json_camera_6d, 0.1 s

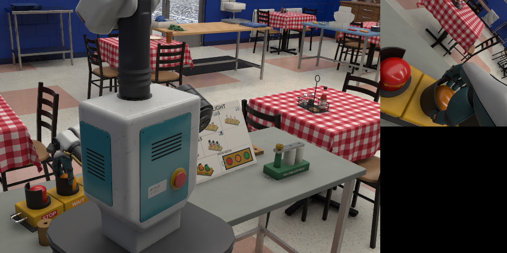R -448 182 1506, -5 93 37, -72 -29 63, 63, tips 15 9 124, 21 92 125, 4 83 125, -12 81 122, -27 83 109. Base. Camera 854, 4 -93 -37
{"arm": {"position": [-0.448, 0.182, 1.506], "rotation": [-0.694, 0.233, -0.681, -0.719, -0.287, 0.634], "gripper": 0.063, "thumb": [0.015, 0.009, 0.124], "index": [0.021, 0.092, 0.125], "middle": [0.004, 0.083, 0.125], "ring": [-0.012, 0.081, 0.122], "little": [-0.027, 0.083, 0.109]}, "base": [0.000, 0.000, 0.000]}

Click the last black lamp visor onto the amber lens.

{"arm": {"position": [-0.447, 0.183, 1.506], "rotation": [-0.694, 0.232, -0.681, -0.718, -0.284, 0.635], "gripper": 0.064, "thumb": [0.015, 0.007, 0.124], "index": [0.020, 0.094, 0.125], "middle": [0.004, 0.085, 0.125], "ring": [-0.012, 0.081, 0.122], "little": [-0.027, 0.083, 0.109]}, "base": [0.000, 0.000, 0.000]}
